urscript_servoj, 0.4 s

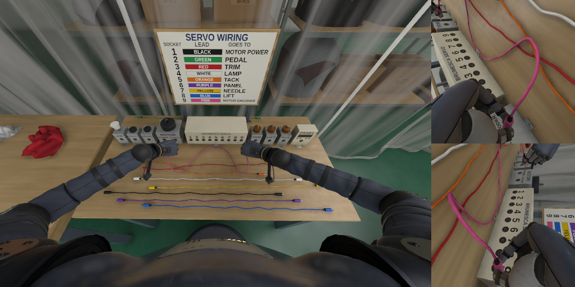R joints 32 51 -67 104 19 -20 -20, 536 -163 74, 70 -8 -70, 16 99 5, 2, tips 13 34 124, 16 58 125, 7 45 64, -10 42 58, -22 42 52. L joints 23 51 -51 106 29 -41 -49, 539 241 76, 68 34 -65, -16 94 31, 2, tips 13 -33 125, 16 -57 126, 7 -45 65, -10 -43 57, -22 -41 52. Torso joints 797. Base. Head 0 54. Camera 122 0 698, 58 0 -81, 0 -100 0
servoj([0.5597, 0.8932, -1.1776, 1.8068, 0.3307, -0.3458, -0.3510]) # right
rq_move(250) # right
set_thumb([0.013, 0.034, 0.124]) # right
set_index([0.016, 0.058, 0.125]) # right
set_middle([0.007, 0.045, 0.064]) # right
set_ring([-0.010, 0.042, 0.058]) # right
set_little([-0.022, 0.042, 0.052]) # right
servoj([0.4032, 0.8885, -0.8849, 1.8484, 0.5072, -0.7092, -0.8546]) # left
rq_move(248) # left
set_thumb([0.013, -0.033, 0.125]) # left
set_index([0.016, -0.057, 0.126]) # left
set_middle([0.007, -0.045, 0.065]) # left
set_ring([-0.010, -0.043, 0.057]) # left
set_little([-0.022, -0.041, 0.052]) # left
set_torso([0.797])
set_base([0.000, 0.000, 0.0000])
set_head([-0.0002, 0.9498])

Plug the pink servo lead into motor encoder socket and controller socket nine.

servoj([0.8613, 0.8269, -1.5516, 1.5846, 0.5726, -0.0980, -0.4852]) # right
rq_move(255) # right
set_thumb([0.015, 0.045, 0.121]) # right
set_index([0.018, 0.049, 0.122]) # right
set_ring([-0.010, 0.044, 0.056]) # right
set_little([-0.022, 0.042, 0.051]) # right
servoj([0.5598, 0.8400, -1.0432, 1.6585, 0.7624, -0.6101, -1.1602]) # left
rq_move(254) # left
set_thumb([0.015, -0.046, 0.121]) # left
set_index([0.018, -0.046, 0.122]) # left
set_middle([0.007, -0.045, 0.063]) # left
set_ring([-0.010, -0.043, 0.056]) # left
set_little([-0.021, -0.042, 0.052]) # left
set_base([0.000, 0.000, 0.0001])
